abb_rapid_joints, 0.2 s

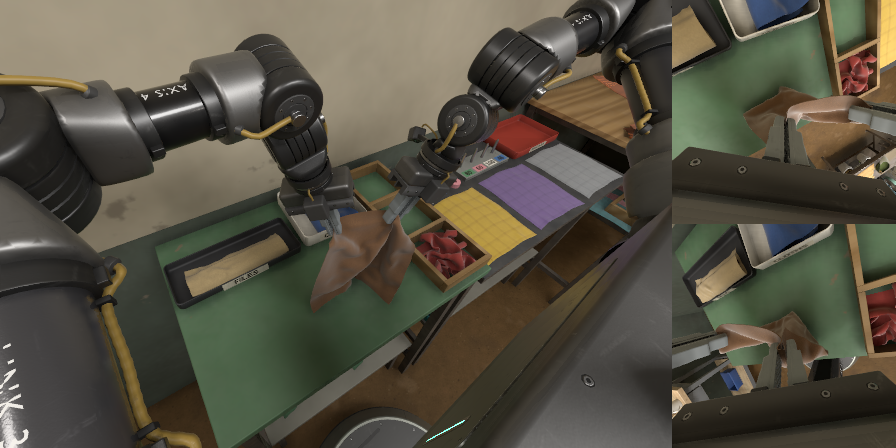R joints 122 43 -112 141 -53 3 20, 404 -169 204, 16 36 -92, -17 -91 -39, 9. L joints 105 4 -92 98 -69 20 -30, 448 -60 202, -12 -29 -95, -61 -73 30, 3. Torso joints 753. Base. Camera 161 175 615, 52 -43 -74, -60 -80 5
T_ROB_R: MoveAbsJ [121.6,43.1,-111.7,140.7,-52.6,2.6,20.1], vmax, fine, tool0;
T_ROB_R: g_MoveTo 9.0;
T_ROB_L: MoveAbsJ [105.0,4.4,-92.2,97.7,-68.9,20.0,-30.4], vmax, fine, tool0;
T_ROB_L: g_MoveTo 3.2;
Set_torso [753.0];
Set_base [0.0,0.0,0.0];

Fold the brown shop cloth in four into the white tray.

T_ROB_R: MoveAbsJ [124.2,39.1,-109.6,137.9,-53.2,6.8,21.5], vmax, fine, tool0;
T_ROB_R: g_MoveTo 5.3;
T_ROB_L: MoveAbsJ [107.3,8.2,-90.3,101.8,-70.1,20.3,-21.7], vmax, fine, tool0;
T_ROB_L: g_MoveTo 2.4;
